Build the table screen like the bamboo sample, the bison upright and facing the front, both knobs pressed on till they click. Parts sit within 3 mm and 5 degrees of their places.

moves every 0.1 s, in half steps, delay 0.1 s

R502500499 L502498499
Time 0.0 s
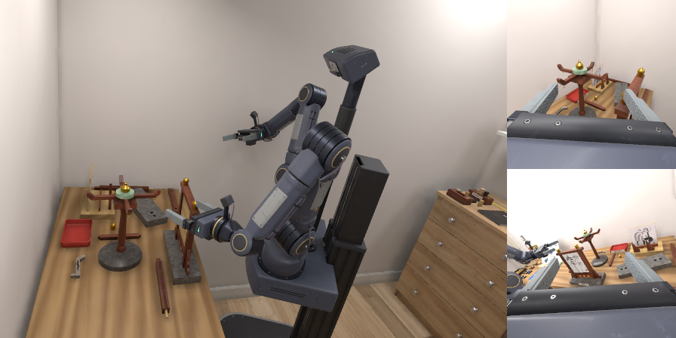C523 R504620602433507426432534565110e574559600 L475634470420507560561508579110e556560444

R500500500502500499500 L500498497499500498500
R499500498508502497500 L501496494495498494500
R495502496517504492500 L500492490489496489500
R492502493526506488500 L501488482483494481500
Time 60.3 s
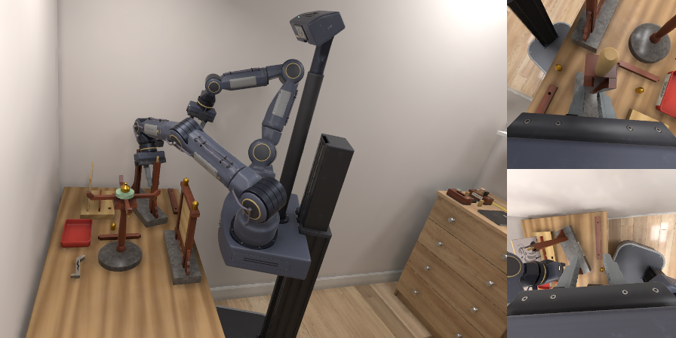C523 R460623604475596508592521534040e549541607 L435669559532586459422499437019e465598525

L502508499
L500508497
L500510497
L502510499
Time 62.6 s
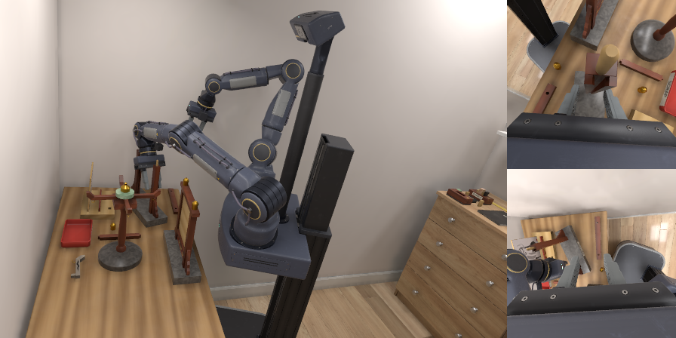C523 R460623604475596508592521534040e549541607 L435672559532586459422499437040e464600525

L502496499
L500488500
L495474506
L490460510501500502500
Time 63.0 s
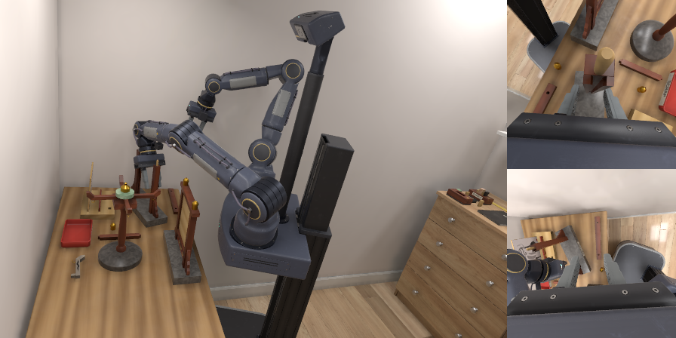C523 R460623604475596508592521534040e549541607 L435671560532586459422499437040e464600525

L484452512506502505500
L479448511514502509496
L468454507524504515500
L458460502531506521492
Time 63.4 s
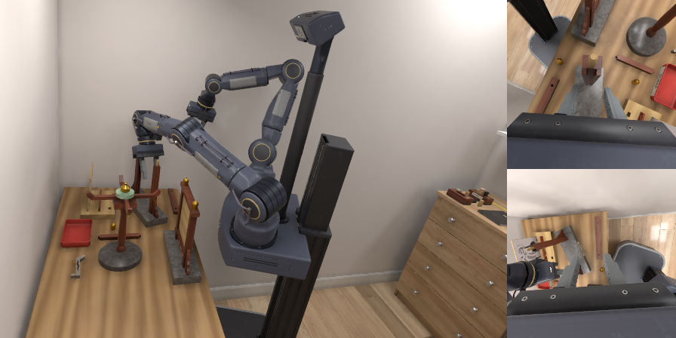C523 R460623604475596508592521534040e549541607 L430661563528590465422500438040e466598526

L450468493536508528500
L441470489540510530496
L429472486540512530500
L417474483539514531500
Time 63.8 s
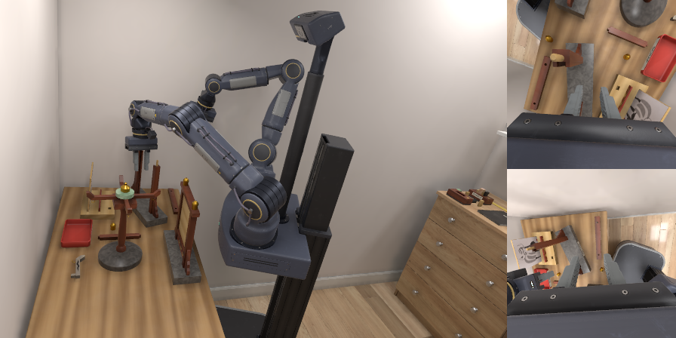C523 R460623604475596508592521534040e549541607 L419655562508599489418500443028e465582513

L407480481538516529500
L400486478535518526500
L392498474535520523500
L395510477536520520497
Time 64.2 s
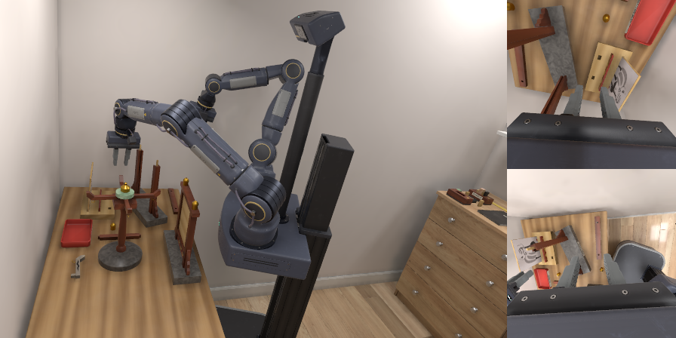C523 R460623604475596508592521534040e549541607 L399652558489598514412497453028e462577498

L405520477536518518500
L421526482534516514497
L445524487527512512497
L466518491519508508497
